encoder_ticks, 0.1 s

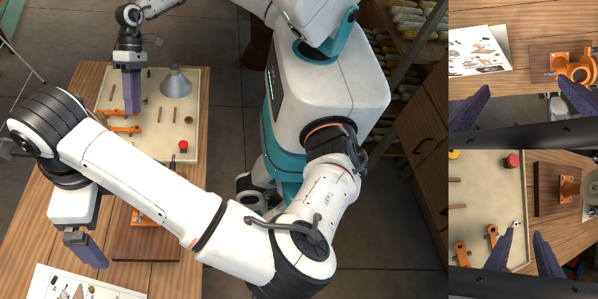R joints 96 42 -100 87 -56 61 -132, 520 -84 132, 0 60 -80, 21 78 59, 37. L joints 133 50 -113 80 -66 106 -150, 470 350 311, 0 0 -100, 4 -100 0, 128. Torso joints 355. Base. Camera 305 577 835, -6 -59 -80, -100 2 6
3146,2527,915,3040,1416,2736,542,37,3565,2620,764,2962,1301,3256,344,128,355,0,0,2048

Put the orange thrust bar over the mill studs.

3183,2438,877,2907,1345,2848,495,37,3565,2620,764,2962,1301,3256,344,128,355,0,0,2048
